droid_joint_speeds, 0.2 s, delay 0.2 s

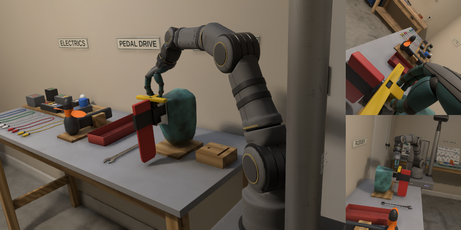R joints 33 24 8 69 15 54 -30, 564 -194 231, 0 1 -100, 100 -3 0, 25, tips 12 20 104, 20 57 105, 6 57 105. Torso joints 457. Base. Camera -213 623 522, 62 -72 -31, -77 -63 -9

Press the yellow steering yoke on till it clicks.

[-0.02, 0.01, -0.01, -0.15, -0.03, 0.13, 0.05, 0.63, 0.000, 0.000, 0.000, 0.000, 0.000, 0.000, -0.005, 0.005, 0.000, 0.000, 0.000, 0.000, 0.00]
